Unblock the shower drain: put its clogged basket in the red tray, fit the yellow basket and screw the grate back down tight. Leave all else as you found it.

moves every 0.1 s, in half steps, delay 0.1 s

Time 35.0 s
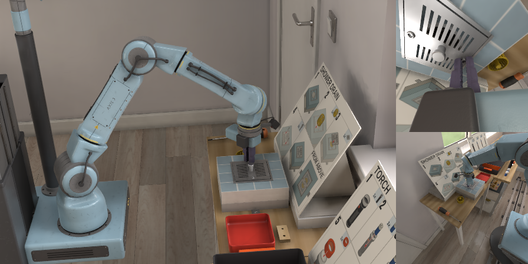C529 R526743646500600500421500561007e452659661

R500500504500386500500
R500500504500388500500
R498500502500390500500
R498500502500388500500
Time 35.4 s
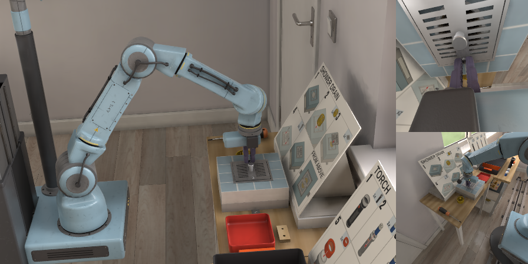C529 R526743647500600500402500478007e452657654

R496500502498390500500
R496500502498392500500
R496500500500392500500
R496500500500394500500
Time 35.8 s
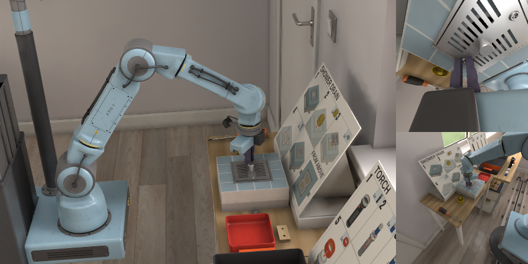C529 R526743648500600500451500413007e452657648

R496500498500392500500
R496500498500394500500
R496500498498396500500
R496498496498392498500
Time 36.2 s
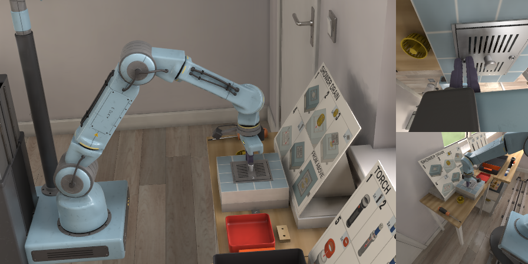C529 R525743648500600500530500405007e452656642

R496498496500392498500
R496498494500394500500
R498498494500394500500
R498496494500394500500
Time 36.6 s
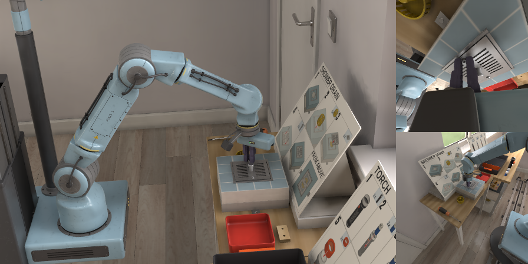C529 R524743647500600500591500458007e451656637

R498496494500394500500
R500498494500394498500
R500498494500392498500
R502498494500392500500
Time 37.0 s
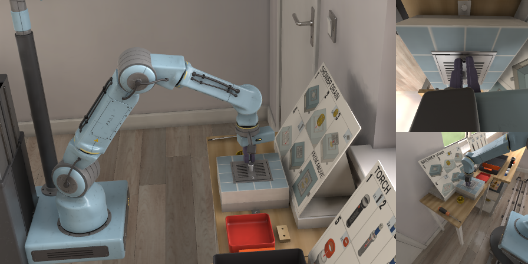C529 R524742647500600500593500537007e452657631

R502498494500394500500
R502498496500396500500e506510466
R502500496500406500500
R502500496500426500500
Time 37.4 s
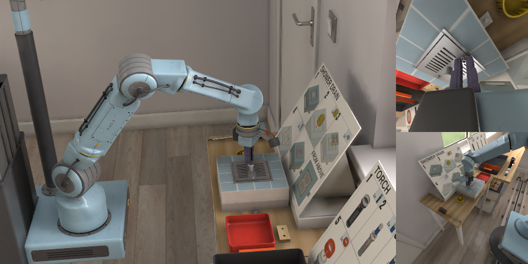C529 R525742646500600500538500593007e453659625

R500500498498464500500
R500500498500490500500
hold
hold
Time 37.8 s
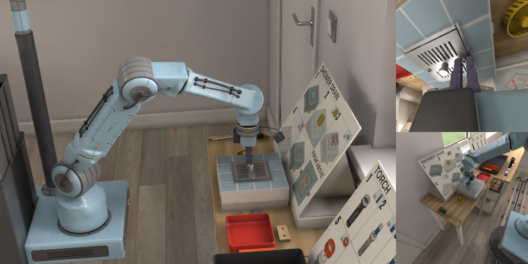C529 R525742646500600501514499599007e453660622

R500502500498500500510
hold
R500500500
hold
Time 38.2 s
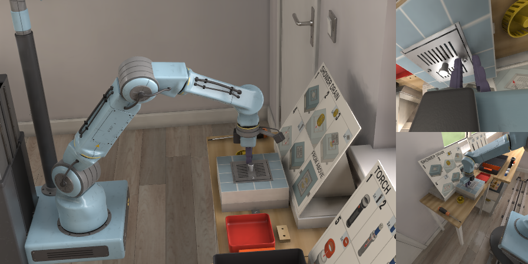C529 R525742646500600500514500599017e453660622

R500498500
R500494496
R498490494500510500500
R496488496500542500500
R496486500502572500500
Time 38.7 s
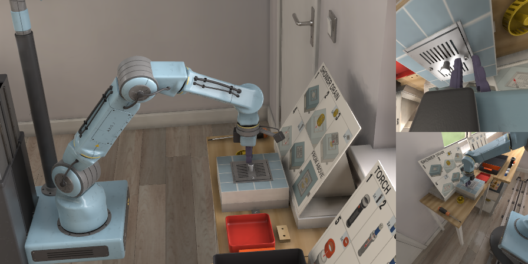C529 R525741645500600500517500599017e452659622

R496486504502594500500
R494486504500604502500
R494488506500608502500
R496488504500608500500
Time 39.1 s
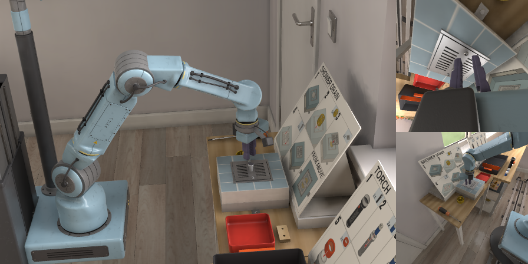C529 R524738645500600500574500567017e450657627

R498490496500610500500
R501492490500610500500
R503496484500610500500
R503496482500612500500
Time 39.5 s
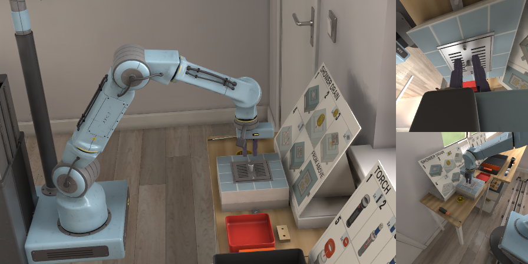C529 R523736644500600501599500489017e448655633

R505496480500614500500
R507496480500612502500
R509498478500612502500
R509500476500612500500
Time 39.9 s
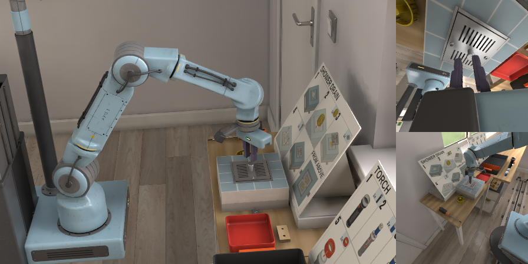C529 R524735640500600501556500417017e448655636

R509500474500614500500
R509502472500614502500e510504506
R508502470500616502500e510506506
R508502470500614500500e509506510
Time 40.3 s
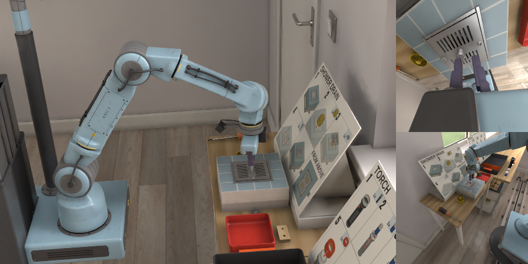C529 R526735635500600500472500404017e450655639

R507504472500614500500
R505506474500612500500
R503508480500612502500
R503510486500610502500
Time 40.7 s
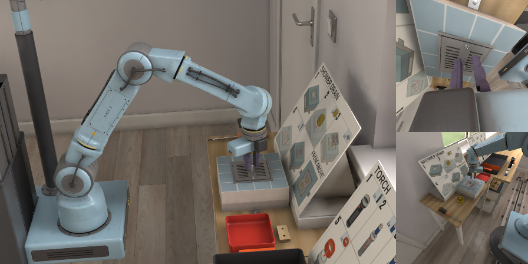C529 R528736628500600500409500459017e452657642

R501514488500612500500
R499512488500610500500
R497512490500610500500
R496514492500612500500
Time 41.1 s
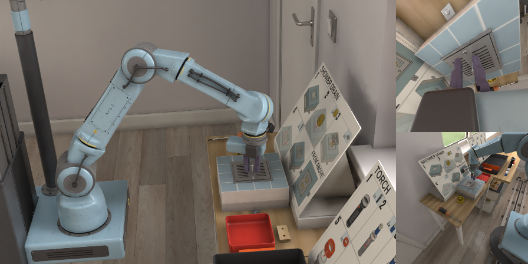C529 R528738625500600500409500542017e455658647

R494512494500612500500
R492510496500616500500
R492510498500616500500
R492510500500616500500
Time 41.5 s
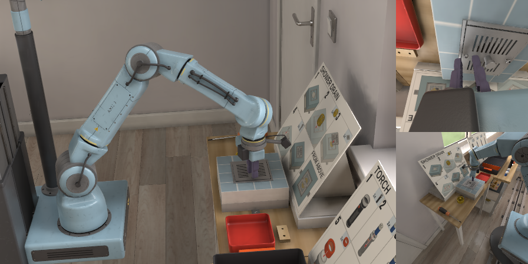C529 R527741624500600500473500596017e456660654

R494510502500604500500
R494510504500588500500
R496508502500558500500
hold
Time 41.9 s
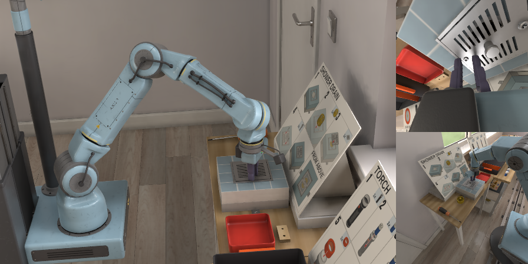C529 R525743624500600500549500587017e458663662

hold
hold
R500500500500500500500
hold
hold
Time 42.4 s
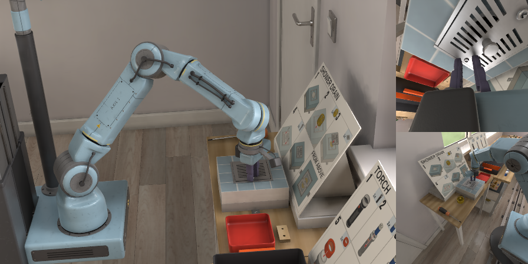C529 R525743624500600500558500581017e459664663

R502500504500500500482
R504500506
hold
R500500500500494500500
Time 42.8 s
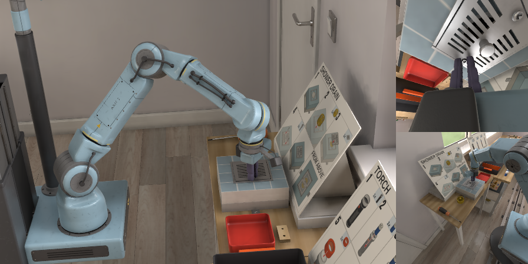C529 R525743625500600500558500581008e459664663

R500500500500464500500
R502500498500432500500
R502500498500406500500
R502500498500392500500
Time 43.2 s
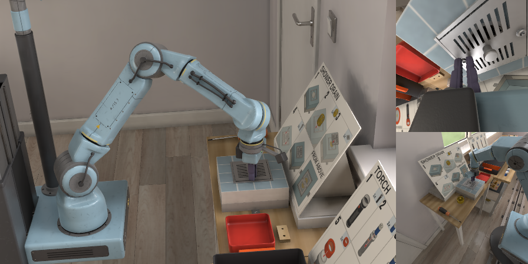C529 R526743625500600500525500597007e458663661

R502500500500388500500
R502500500500384500500
R502500500500384500500
R502500502500384500500
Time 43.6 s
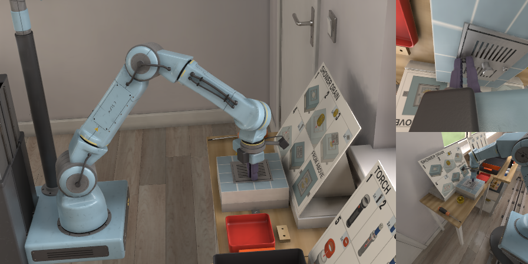C529 R527743625500600500442500582007e456660652

R502500502500386500500
R500500502498386500500
R500500502498388500500
R498500502500388500500
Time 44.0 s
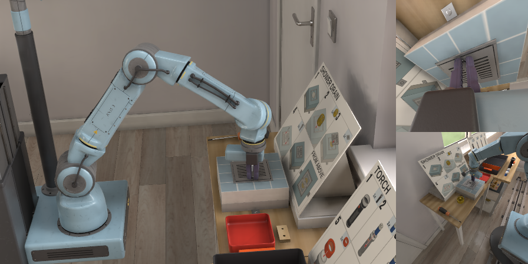C529 R527743626501600500400501509007e455658645

R498500502500388500500
R496500502498388500500
R496500502498392500500
R496500500498390500500
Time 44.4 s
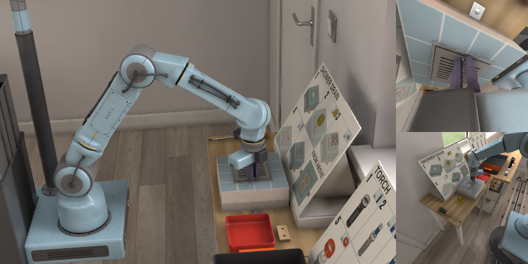C529 R527743626500600500427500431007e454658639

R494500500500388500500
R494500500500392500500
R494500498498390500500
R494500498498392500500
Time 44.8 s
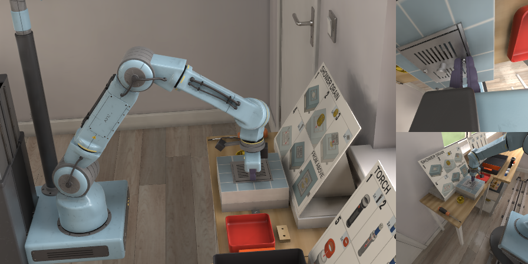C529 R526743627500600500503500400007e452657634

R494500496500390500500
R494500496500392500500
R496500494500394500500
R496500494498394500500
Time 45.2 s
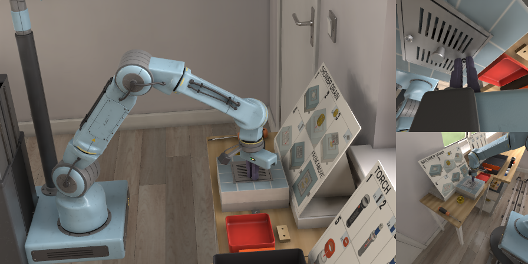C529 R525743627500600500577500436007e451657628

R496500494498396500500
R498500494500396500500
R498500492500396500500
R498500492500396500500
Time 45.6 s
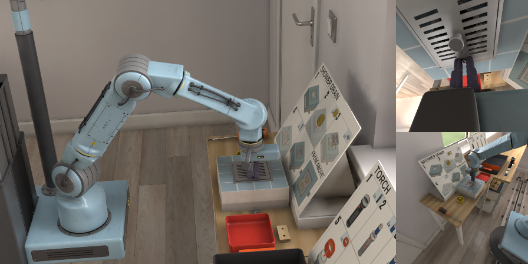C529 R525743626500600500599500511007e451658623

R500500494500398500500
R500500494500406500500
R500500494500416500500e502510470
R500500494500446502500
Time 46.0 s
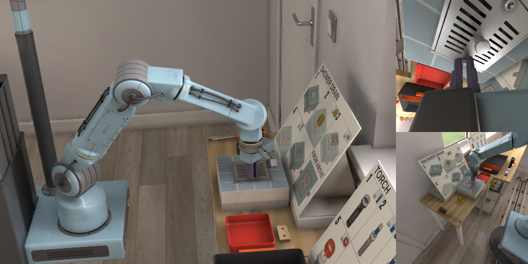C529 R526743625501600500565499576007e451660617

hold
R498500496498498500500
hold
hold
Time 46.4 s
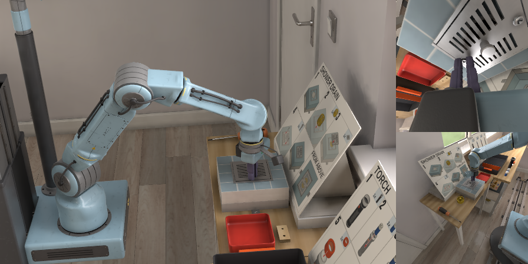C529 R526743625500600500551500586007e451661614

R496500492500502502510
R495500490500508502500
R492500492500536500500
R496500502500564500500
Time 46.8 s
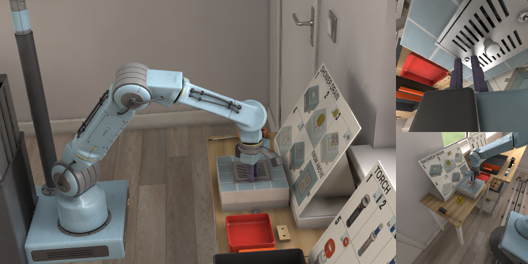C529 R525743624500600500555500583017e451661614

R496500506500588500500
R496500506500602500500
R498500508500604500500
R500500508500606502500
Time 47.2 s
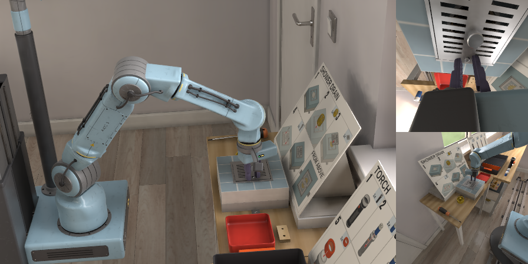C529 R524743625500600500596500529017e450658619

R500500508500606502500
R502500508500606500500
R504500508500606500500
R504500506500604500500
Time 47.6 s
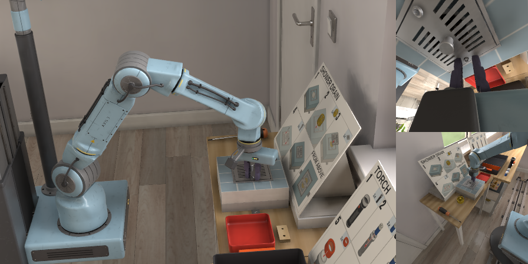C529 R524743627500600501587500451017e450657625

R506500504500604500500
R506500502500606500500
R508500502500608502500
R508500502500610502500
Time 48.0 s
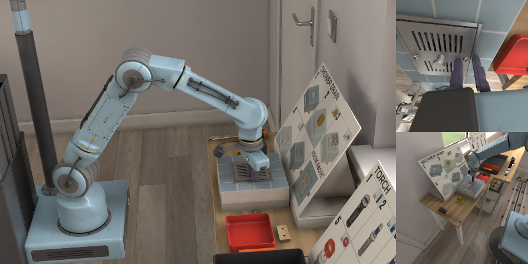C529 R525743627500600500525500403017e451657631

R508502500500610500500
R506500498500610500500
R506500496500612502500
R506500494500612502500
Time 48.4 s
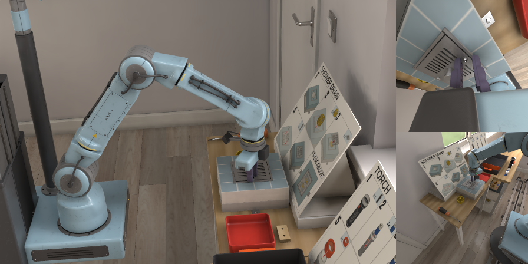C529 R527743627500600500444500417017e453657637

R504500494500610500500
R502500494500612500500
R502502494500612500500
R500500492500610500500
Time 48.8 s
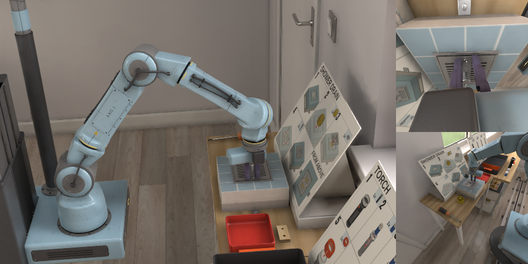C529 R528743626500600500401500488017e455659643

R498500492500610500500
R496500492500610500500e505504520
R496500494500610500500
R494500496502610500500
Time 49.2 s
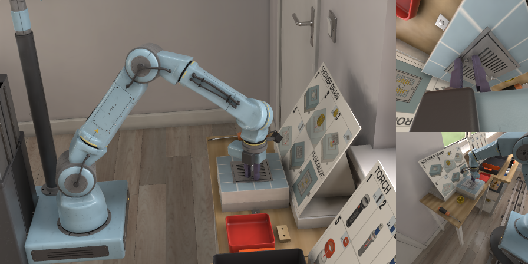C529 R527743624500600500425500566017e456660649

R494502498502608500500
R492500498500610500500
R492500500500612500500
R492500502500610500500
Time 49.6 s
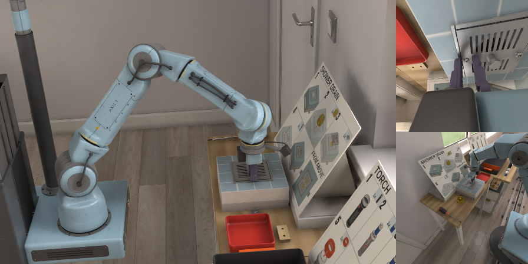C529 R526743624500600500500500600017e458661656

R494502502500602502500
R494502504500588502500e513526551
R496500502500562500500e513528551
R498500504500528500500
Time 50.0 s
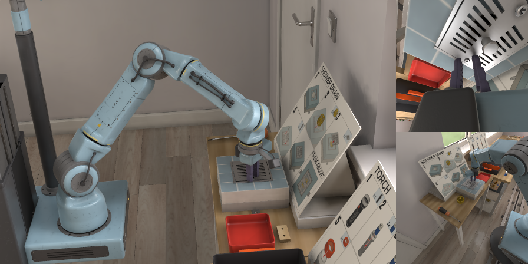C529 R525743624500600500567500575017e460665665

R500500500500506500500
hold
hold
R504500502500500500482
R506500504500494500500e507510514
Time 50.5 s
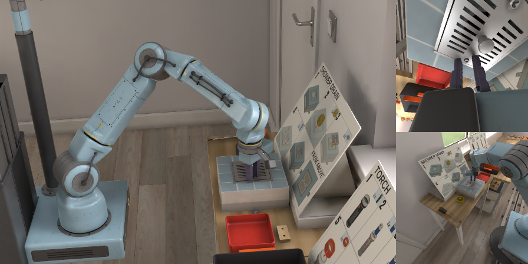C529 R525743624500600500572500570017e461667669

R504500504500466500500e504506508
R502500502500434500500
R502500500500410500500
R502500498500394500500
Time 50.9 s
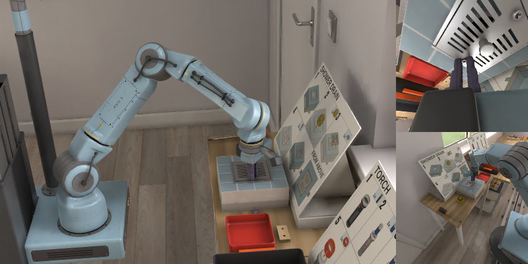C529 R526743625500600500551500586007e461667669

R502500500500388500500
R502500500500388500500
R502500500500388500500
R502500500500388500500
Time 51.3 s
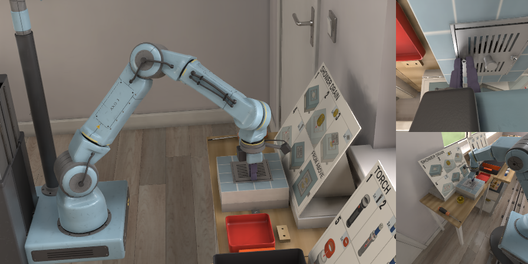C529 R526743625500600500472500596007e458663660

R500500502500386500500
R500500502500388500500
R500500502500390500500
R500500502498390500500
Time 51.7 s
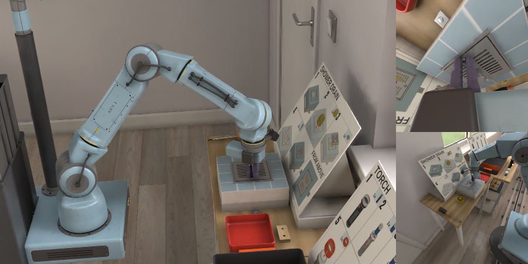C529 R527743625501600500409500541007e456660651

R498500502498388500500
R498500502498386500500
R498500502500388500500
R496500500500390500500
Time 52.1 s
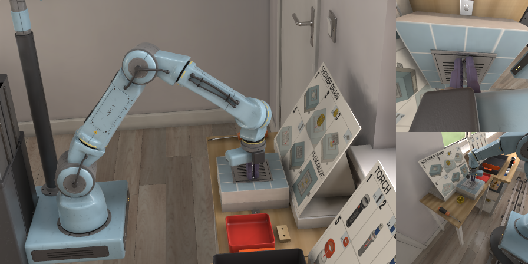C529 R527743626500600500410500457007e455658645

R496500500498388500500
R496500500498388500500
R496500498500390500500
R496500498500392500500
